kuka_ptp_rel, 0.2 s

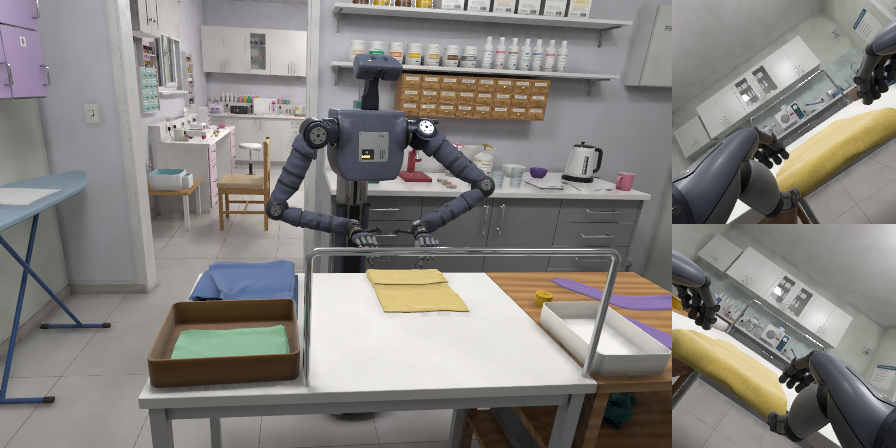R joints -4 29 -72 110 -84 -75 101, 360 -70 29, 76 0 -65, 65 -5 76, 42, tips 15 18 124, 21 75 125, 4 76 125, -13 76 122, -28 78 109. L joints 40 46 -115 112 -70 -76 123, 402 107 29, 71 -27 -65, -63 18 -76, 42, tips 15 -18 124, 21 -75 125, 4 -75 125, -13 -76 122, -28 -78 110. Torso joints 742. Base. Camera 1665 -623 614, -91 28 -31, 28 96 4

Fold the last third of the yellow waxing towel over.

R: PTP_REL {A1 0.39, A2 1.43, A3 1.28, A4 8.70, A5 8.75, A6 0.14, A7 -8.57}
L: PTP_REL {A1 3.30, A2 3.41, A3 1.16, A4 8.30, A5 8.33, A6 3.21, A7 -5.70}
L: GRIP(42.5)
